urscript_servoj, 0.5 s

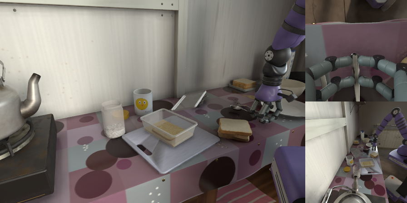R joints -15 31 12 125 -15 25 -96, 415 164 15, 0 -1 -100, -71 71 0, 7, tips 18 -13 130, 18 11 130, -18 11 130, -18 -10 130. Torso joints 501. Camera -332 322 374, 86 34 -38, 36 -93 -3
servoj([-0.2653, 0.5415, 0.2035, 2.1795, -0.2558, 0.4442, -1.6828])
rq_move(240)
set_thumb([0.018, -0.013, 0.130])
set_index([0.018, 0.011, 0.130])
set_middle([-0.018, 0.011, 0.130])
set_ring([-0.018, -0.010, 0.130])
set_torso([0.501])

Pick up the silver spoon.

servoj([-0.2031, 0.4050, 0.2753, 2.1559, -0.1964, 0.6054, -1.7357])
rq_move(255)
set_thumb([0.018, -0.011, 0.129])
set_index([0.018, 0.006, 0.128])
set_middle([-0.018, 0.008, 0.128])
set_ring([-0.018, -0.006, 0.128])
